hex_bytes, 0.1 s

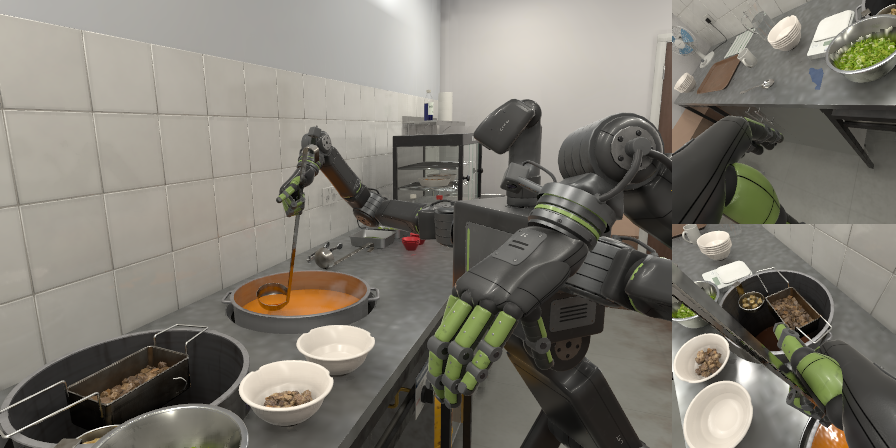R -83 191 1102, 34 80 -50, -94 23 -27, 0, tips 62 98 79, 22 35 64, 5 38 71, -12 39 77, -29 43 47. L 141 221 397, 0 100 0, 95 0 31, 96, tips 15 12 123, 21 -106 124, 4 -106 125, -13 -107 122, -28 -104 102. Camera 510, -1 19 98, 100 3 0

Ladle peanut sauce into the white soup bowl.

8278097417D7875825FFF800800800800800800800800800800800800800800800800800800800800800000800800800800800800800800800800800800800800800
